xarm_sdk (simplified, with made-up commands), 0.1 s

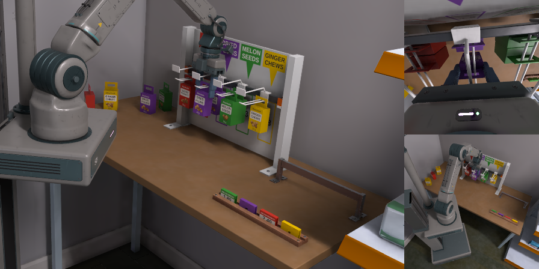R 426 425 195, -5 -5 -100, 72 -69 0, 53. Base. Camera 458 -1290 707, -2 93 -36, 100 5 8
arm.set_servo_cartesian([425.6, 424.7, 195.1, -179.9, 3.7, 46.4])
arm.set_gripper_position(409)
base.move(0.0, 0.0, 0.0)

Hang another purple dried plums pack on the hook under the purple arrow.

arm.set_servo_cartesian([437.2, 436.5, 193.2, -179.9, 0.1, 46.4])
arm.set_gripper_position(401)
